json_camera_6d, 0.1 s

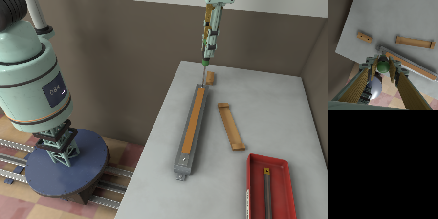R 153 -215 788, 0 73 68, 6 68 -73, 32. Camera 600, -1 -73 -68
{"arm": {"position": [0.153, -0.215, 0.788], "rotation": [0.998, -0.046, 0.044, 0.064, 0.682, -0.728], "gripper": 0.032}}

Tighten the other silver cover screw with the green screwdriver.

{"arm": {"position": [0.154, -0.216, 0.787], "rotation": [0.955, -0.204, 0.214, 0.295, 0.652, -0.698], "gripper": 0.000}}
